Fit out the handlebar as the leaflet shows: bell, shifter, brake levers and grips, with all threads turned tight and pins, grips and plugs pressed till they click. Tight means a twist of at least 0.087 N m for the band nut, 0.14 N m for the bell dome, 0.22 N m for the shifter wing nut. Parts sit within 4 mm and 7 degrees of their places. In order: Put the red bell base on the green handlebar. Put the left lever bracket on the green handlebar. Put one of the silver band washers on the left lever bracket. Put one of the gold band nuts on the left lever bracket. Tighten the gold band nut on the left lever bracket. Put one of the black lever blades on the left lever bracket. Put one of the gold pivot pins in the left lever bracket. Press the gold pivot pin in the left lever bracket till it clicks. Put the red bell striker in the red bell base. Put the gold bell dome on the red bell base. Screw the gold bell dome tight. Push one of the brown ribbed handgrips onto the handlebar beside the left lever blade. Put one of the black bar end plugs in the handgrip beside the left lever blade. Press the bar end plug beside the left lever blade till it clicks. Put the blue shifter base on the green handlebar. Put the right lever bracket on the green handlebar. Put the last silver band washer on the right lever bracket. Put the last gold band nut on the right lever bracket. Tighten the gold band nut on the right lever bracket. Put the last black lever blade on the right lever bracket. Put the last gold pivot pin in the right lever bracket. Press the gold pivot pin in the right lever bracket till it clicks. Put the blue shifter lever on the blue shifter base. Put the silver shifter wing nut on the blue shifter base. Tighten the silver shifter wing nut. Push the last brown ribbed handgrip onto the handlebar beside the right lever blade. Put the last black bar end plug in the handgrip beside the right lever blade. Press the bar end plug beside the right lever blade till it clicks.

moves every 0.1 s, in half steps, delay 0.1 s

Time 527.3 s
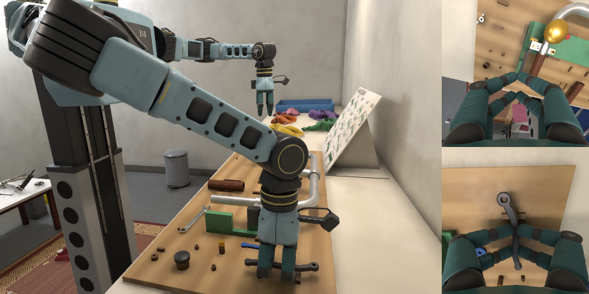C515 R520584352500600500468500405003t519490608i519510608m481509608r481490608e457488340 L541538510500600500494500400000t519510630i519494627m481493628r481509628e485477564

R464440552501500504500 Lt500491496i500511494m500512494r500488494
R452438571 Lt500479488i500528481m500529481r500471481
R441446584503500506500 Lt500473481i500536469m500536469r500464469
R433460596503500506500 Lt500479487i500529478m500529477r500471477
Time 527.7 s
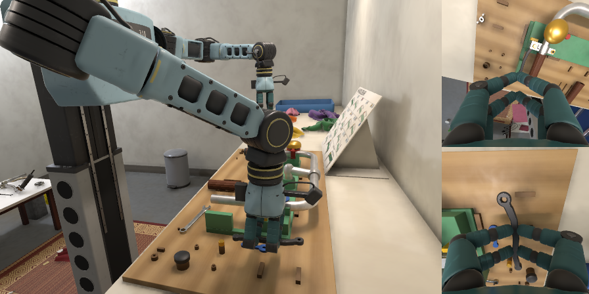C515 R515575360499600500468500405003t519490608i519510608m481509608r481490608e454483336 L541538510500600500494500400000t519507628i519497626m481496627r481506627e485477564

R430474602503500506500 Lt500485492i500521486m500521485r500478485
R430484602501498507500 Lt500492496i500513493m500512492r500487492
R436488593501498507500e504492502 Lt500498499i500504498m500504497r500496497
R449490574503500506500 Lt500504502i500495503m500494502r500505502
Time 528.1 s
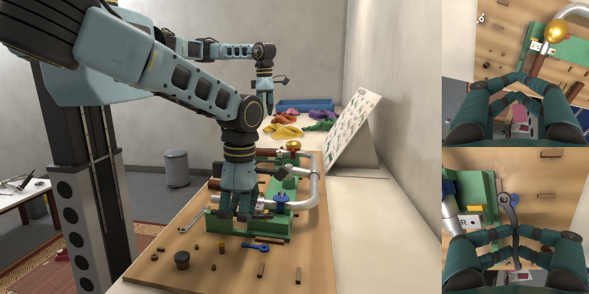C515 R504571375497600501468500405003t519490608i519510608m481509608r481490608e452480335 L541538510500600500494500400000t519507628i519497626m481496627r481506627e485477564

R464492552503500506500 Li500495502r500505502
R477496532 Lm500496502
Lt500491496i500511494m500512494r500488494
Lt500479488i500528481m500529481r500471481
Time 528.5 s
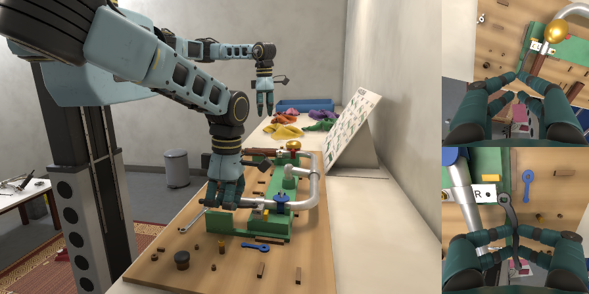C515 R499570383494600502468500405003t519490608i519510608m481509608r481490608e454479336 L541538510500600500494500400001t519510630i519493628m481491628r481511629e485477564

R498500504 Lt500474482i500535470m500536470r500463470
Lt500480487i500528478m500529478r500470478
Lt500486492i500520486m500521486r500478486
Lt500492495i500512492m500513492r500486492
Lt500498499i500503498m500504498r500495498
Lt500504502i500494503m500495503r500505502
Lt500504502i500494503m500495502
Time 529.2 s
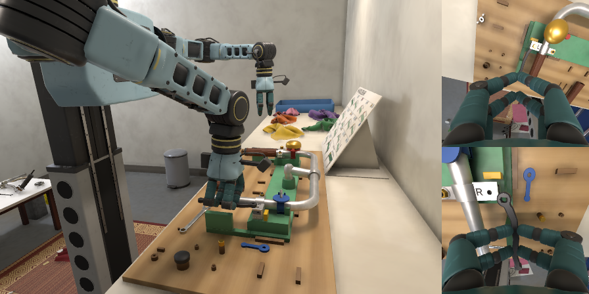C515 R498570383494600502468500405003t519490608i519510608m481509608r481490608e454479336 L541538510500600500494500400000t519508628i519496626m481495627r481507627e485477564

hold
Lt500493497i500510495m500510495r500490495
Lt500480489i500527482m500527482r500472482
Lt500472481i500536469m500536469r500463469
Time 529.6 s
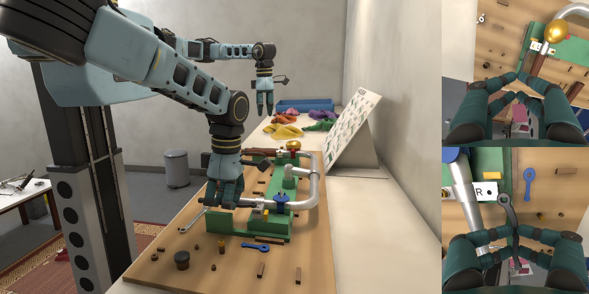C515 R498570383494600502468500405003t519490608i519510608m481509608r481490608e454479336 L541538510500600500494500400000t519508629i519496627m481495627r481507627e485477564

Lt500478486i500529477m500530477r500470477
Lt500485491i500521485m500522485r500477485
Lt500491495i500513492m500514491r500486491
Lt500497499i500504498m500505497r500495497
Lt500503502i500495502m500496502r500504502
Lt500504502i500494502m500495502r500505502
R498502507 Li500495502m500496502
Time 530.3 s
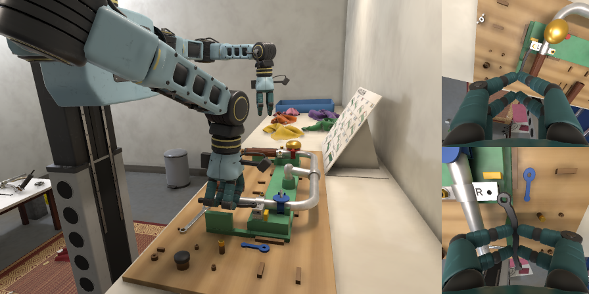C515 R498570383494600502468500405003t519490608i519510608m481509608r481490608e454479336 L541538510500600500494500400000t519510629i519495627m481494627r481508628e485477564

R495506513 Lt500494498i500508497m500508497r500492497
R492510521499498499500 Lt500481490i500525484m500526484r500474484
R489514526499496499500 Lt500472481i500536470m500537469r500463470
R487518528 Lt500478485i500530476m500531475r500469475
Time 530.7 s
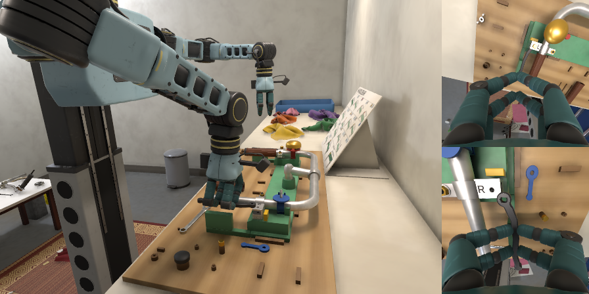C515 R498570385494600502469500405003t519490608i519510608m481509608r481490608e455480336 L541538510500600500494500400000t519507628i519497626m481496627r481506627e485477564

R489520526500496500500 Lt500484490i500522484m500523483r500476483
R493520520 Lt500490495i500514492m500515491r500484491
R499520511t500506496 Lt500496498i500505497m500506496r500493496
R503518506 Lt500503501i500496502m500497501r500503501
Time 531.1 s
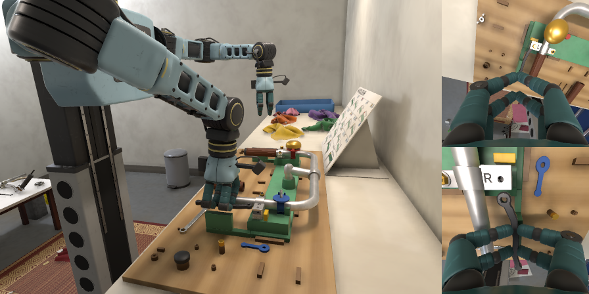C515 R496573388494600502470500404003t519490608i519510608m481509608r481490608e456481338 L541538510500600500494500400000t519508628i519497626m481496627r481506627e485477564

R503514503 Lt500504502i500494503m500495502r500504502
R504508502 Lr500504502
R506504500 Lt500494498i500507497m500508497r500492497
R508502500 Lt500481490i500525484m500525484r500474484
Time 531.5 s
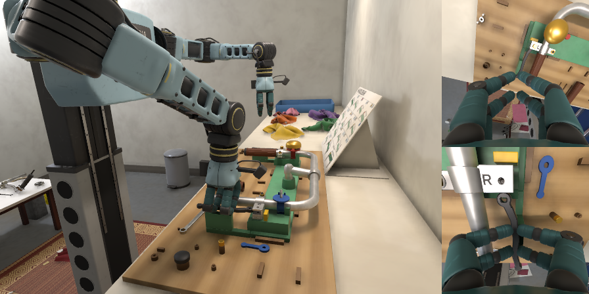C515 R497575388494600502471500404003t519490608i519509608m481509608r481490608e457483339 L541538510500600500494500400003t519511630i519492628m481492629r481510629e485477564

Lt500472481i500536469m500536469r500463469
R506500500 Lt500478485i500530475m500531475r500469475
Lt500484490i500523483m500523483r500476483
Lt500490495i500514491m500515491r500485491
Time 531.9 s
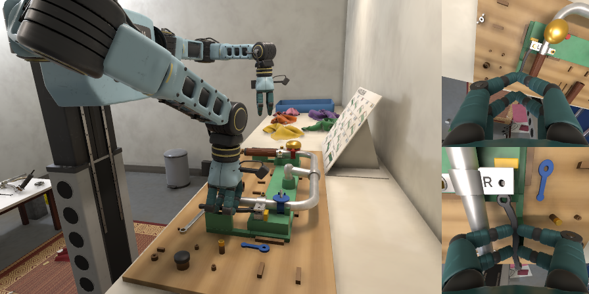C515 R498575388494600502471500404003t519490608i519509608m481509608r481490608e458483339 L541538510500600500494500400000t519507628i519497626m481496627r481506627e485477564

Lt500497499i500506497m500506497r500493497
R500502503 Lt500503502i500496502m500497502r500503502
Lt500504502i500495502m500495502r500505502
Lr500504501
Lt500494497i500507497m500508496r500492496
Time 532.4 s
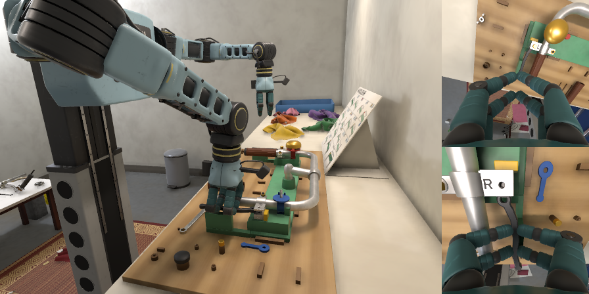C515 R498575388494600502471500404003t519490608i519509608m481509608r481490608e458483339 L541538510500600500494500400000t519510630i519494627m481493628r481509629e485477564

Lt500481489i500525484m500526483r500474483
Lt500473481i500536470m500537469r500463469
Lt500477485i500531474m500531474r500468474
Lt500484490i500523483m500524483r500476483
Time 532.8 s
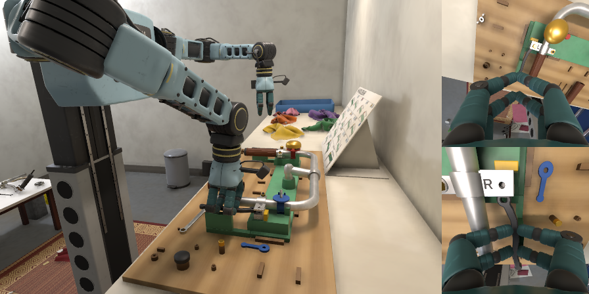C515 R498575388494600502471500404003t519490608i519509608m481509608r481490608e458483339 L541538510500600500494500400000t519507628i519497626m481496627r481507627e485477564

Lt500490495i500515490m500516490r500484490
Lt500496498i500507496m500507496r500492496
Lt500502501i500497501m500497501r500502501
Lt500504502i500495502m500495502r500504502
Li500495502r500504502
Lt500495498i500507497m500507497r500492497
Lt500481490i500525484m500525484r500475484
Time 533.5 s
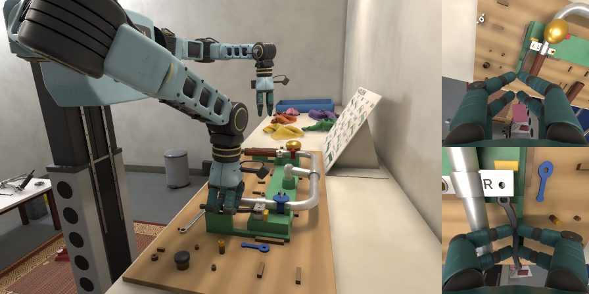C515 R498575388494600502471500404003t519490608i519509608m481509608r481490608e458483339 L541538510500600500494500400002t519511630i519493628m481492628r481510629e485477564

Lt500472482i500536470m500536470r500463470
Lt500478486i500530476m500531475r500469475
Lt500484490i500522484m500523483r500476483
Lt500490494i500514491m500515490r500484490
Lt500496498i500505497m500506496r500493496
Lt500503502i500496502m500497502r500503501
Lt500504502i500494502m500495502r500505502
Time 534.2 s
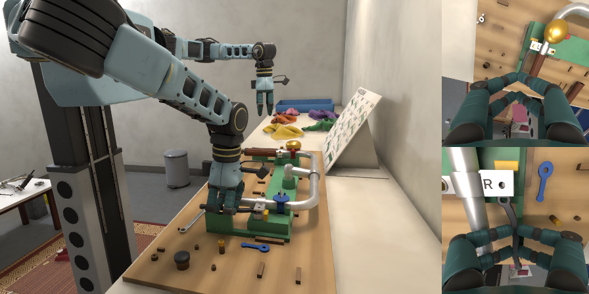C515 R498575388494600502471500404003t519490608i519509608m481509608r481490608e458483339 L541538510500600500494500400000t519508628i519497626m481495627r481507627e485477564

hold
Lt500494498i500507497m500508497r500492497
R500500503 Lt500481490i500525484m500525484r500474484
R501500501 Lt500472481i500536470m500537469r500463469
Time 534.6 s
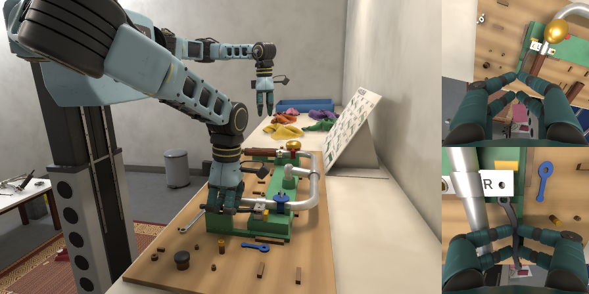C515 R498575388494600502471500404003t519490608i519509608m481509608r481490608e458483339 L541538510500600500494500400000t519508629i519496627m481495627r481507628e485477564

R504500502 Lt500479486i500528478m500529477r500470477
R507502499 Lt500486492i500520487m500521486r500478486
R510502499 Lt500492496i500512493m500513492r500487492
R511502498 Lt500498499i500503499m500504498r500496498
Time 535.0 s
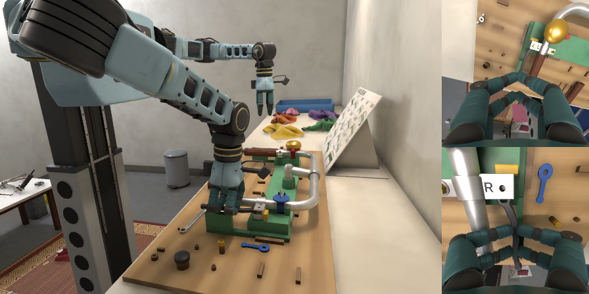C515 R499575388494600502471500404003t519490608i519509608m481509608r481490608e458483339 L541538510500600500494500400000t519507628i519497626m481496627r481506627e485477564

R513502499 Lt500504502i500495503m500495502r500504502
R513502499 Li500495503r500504502
R510500499
R508500500 Lt500490495i500513493m500513493r500486493
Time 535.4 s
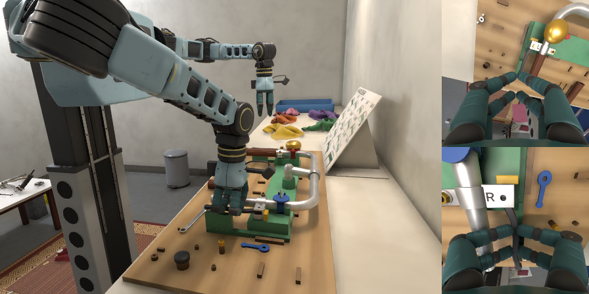C515 R501575387494600502471500404003t519490608i519509608m481509608r481490608e459483340 L541538510500600500494500400001t519511630i519493628m481492628r481510629e485477564

Lt500478487i500529479m500529479r500470479
Lt500474482i500535469m500535470r500465470
Lt500480487i500527478m500528478r500472478
Lt500486492i500520486m500520486r500479486
Lt500493497i500511493m500512493r500488493
Lt500499499i500502498m500503498r500497498
Rt500505497i500491492m500491493r500509493 Lt500504502i500494502m500495502r500505502
Rt500502499i500496497m500496497r500504497 Lt500504502m500495502r500505502
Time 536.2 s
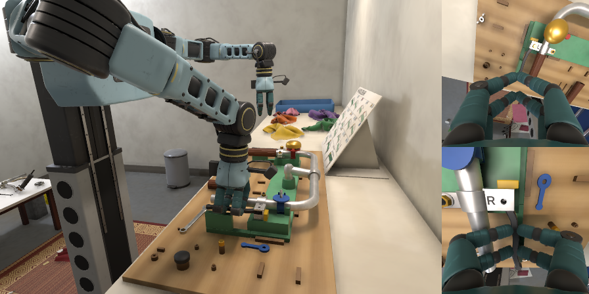C515 R502575387494600502471500404003t519490608i519509608m481509608r481490608e459483340 L541538510500600500494500400000t519508628i519496626m481495626r481507627e485477564

Rt500499500i500501500m500501500r500499500 Li500496502m500496502
Rt500497500i500503500m500503500r500497500 Lt500492496i500512494m500511494r500488494
Rt500496500i500503500m500503500r500496500 Lt500479488i500528481m500528481r500471481
Lt500473482i500536470m500536470r500463470
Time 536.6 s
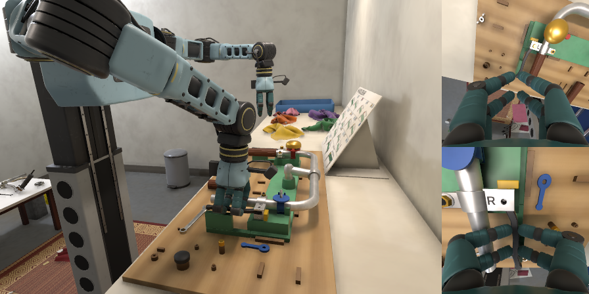C515 R502575387494600502471500404007t519488609i519511609m481511609r481488609e459483340 L541538510500600500494500400000t519509629i519494627m481493627r481509628e485477564

Rt500499500i500502500m500502500r500499500 Lt500479487i500528478m500529478r500471478
R497502503 Lt500485492i500520486m500521486r500478485
Lt500491496i500512493m500513493r500486492
Lt500497500i500503499m500504499r500495498
Lt500504502i500494503m500495503r500505502
Lm500495502
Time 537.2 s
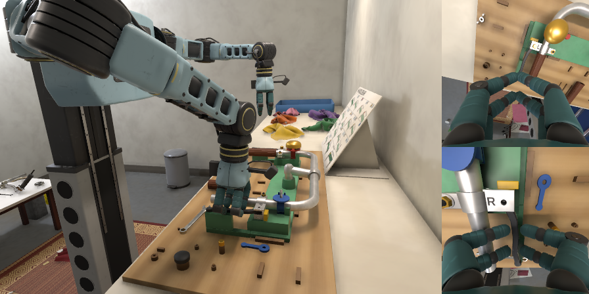C515 R502575387494600502471500404012t519486608i519514609m481514609r481486608e459483340 L541538510500600500494500400000t519508629i519497626m481495627r481507627e485477564

hold
Rt500499500 Lt500491496i500511494m500511494r500488494
Lt500479488i500528481m500528481r500471481
Lt500474482i500535470m500535470r500464471
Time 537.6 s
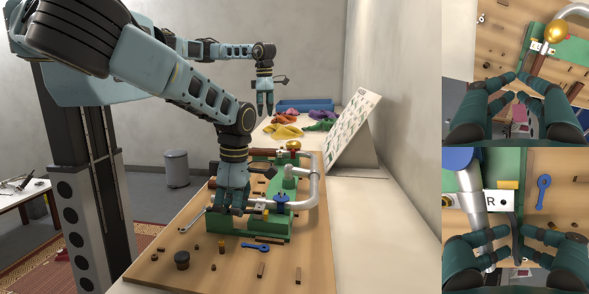C515 R502575387494600502471500404012t519486608i519514609m481514609r481486608e459483340 L541538510500600500494500400000t519509629i519494627m481493628r481508628e485477564

R500496503 Lt500480487i500528477m500529477r500471478
R500488503 Lt500486492i500520486m500521486r500479486
R500476503 Lt500492496i500512492m500513492r500487492
R500466503m500501500r500499500 Lt500498499i500503498m500504498r500496498
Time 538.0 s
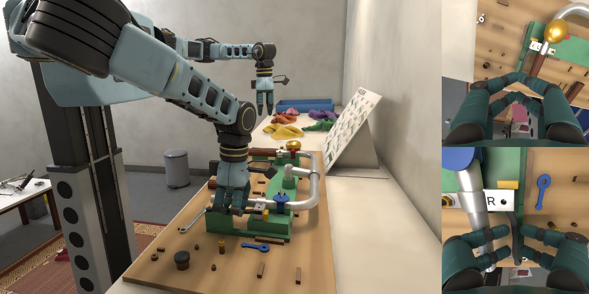C515 R502575387494600502471500404013t519485608i519514609m481514609r481486608e459483340 L541538510500600500494500400000t519507628i519497626m481496626r481506627e485477564

R499464501i500501500 Lt500505503i500494503m500495503r500506503
R498468504 Lt500504502m500495502
R500478503 Li500496502r500504502
Rt500500501 Lt500491496i500511494m500512494r500488494
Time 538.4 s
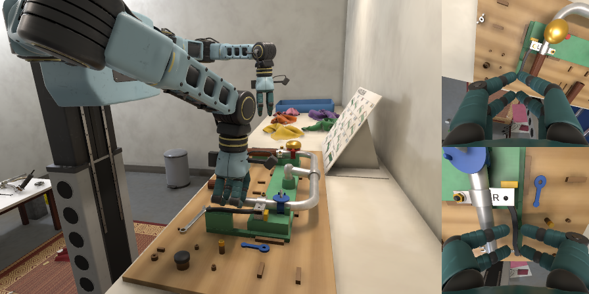C515 R502570387495600502471500404014t519485608i519515609m481515609r481485609e458480339 L541538510500600500494500400001t519511630i519493628m481492628r481510629e485477564

R499496501 Lt500479488i500528481m500529481r500471481
Lt500473481i500536469m500536469r500463469
Lt500479487i500529478m500529478r500470477
Lt500486492i500521486m500521486r500478485
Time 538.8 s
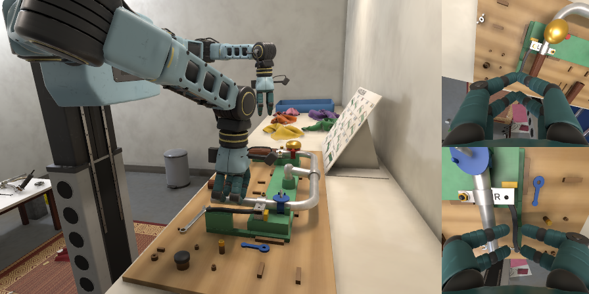C515 R502568387494600502471500404014t519485609i519515609m481515609r481485609e458480338 L541538510500600500494500400000t519507628i519497626m481496626r481507627e485477564

Lt500492496i500513492m500513492r500486492
Lt500498499i500504498m500504498r500495497
Lt500504502i500495503m500495502r500504502
Li500495503m500495502r500504502
hold
Lt500493497i500509495m500510495r500490495
Lt500480489i500527482m500527483r500473482
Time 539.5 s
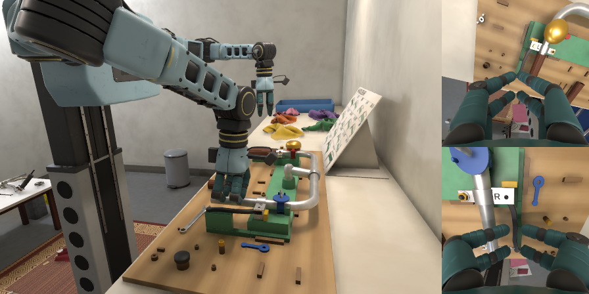C515 R502568387494600502471500404014t519485609i519515609m481515609r481485609e458480338 L541538510500600500494500400002t519511630i519493629m481492628r481510629e485477564

Lt500473482i500535469m500535470r500464469
Lt500479486i500529476m500529476r500470476
Lt500485491i500521484m500521484r500478484
Rt500497500i500503500m500503500r500497500 Lt500491496i500513492m500513492r500486492
R492504494500490500500 Lt500498499i500504497m500504498r500495497
R484506482499478501500 Lt500504502i500495502m500495502r500504502
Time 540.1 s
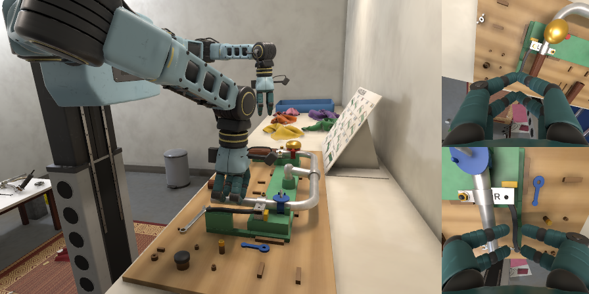C515 R502568387494600502471500404015t519485609i519516609m481516609r481484609e458480338 L541538510500600500494500400000t519507628i519497626m481496626r481507627e485477564

R469512458498454504500e466492474 Lt500504502i500495502m500494502r500505502
R455516436498430507500e453488467 Lm500495502
R446520420500414508500 Lt500492497i500511495m500511495r500488495
R439522415499408511500 Lt500479488i500528481m500528481r500471481
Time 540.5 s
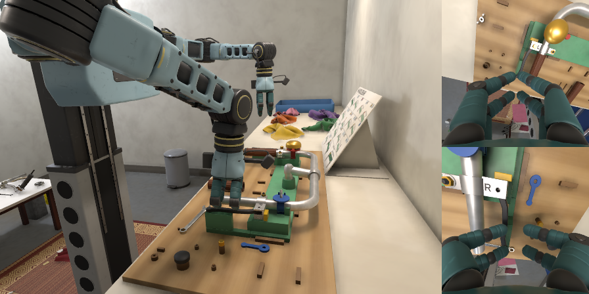C515 R499569381493600500491499400020t519482609i519518609m481518609r481482609e454479336 L541538510500600500494500400002t519511630i519493628m481491628r481511629e485477564

R445520425499418511500 Lt500474482i500535470m500536470r500463470
R456516443500434508500 Lt500480486i500528477m500529477r500470477
R472510463500458506500 Lt500486492i500520486m500521486r500478486
Lt500492496i500511493m500513493r500486492
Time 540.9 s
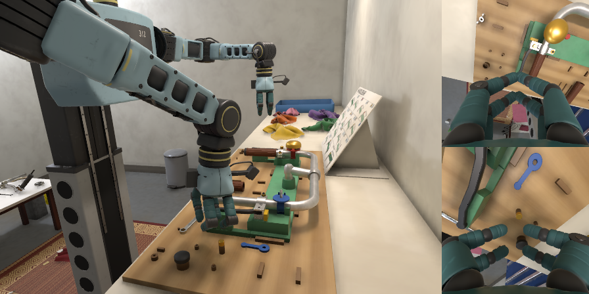C515 R490572368489599495536500407020t519482609i519518609m481518609r481482609e446478331 L541538510500600500494500400000t519507628i519498626m481496626r481506627e485477564

Lt500498499i500503498m500504498r500495497
Lt500505502i500494503m500495502r500505502
Lt500504502i500494503m500495502
hold
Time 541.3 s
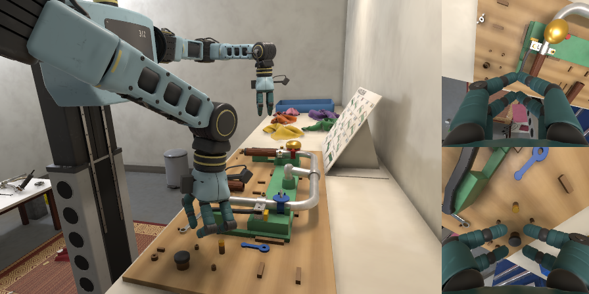C515 R488573366488599494544500410020t519482609i519518609m481518609r481482609e444478330 L541538510500600500494500400000t519509629i519496626m481494627r481508628e485477564

Lt500491496i500511494m500511494r500488494
Lt500479488i500528481m500528481r500471481
Lt500473482i500536470m500535470r500464470
Lt500479487i500529477m500529477r500471477
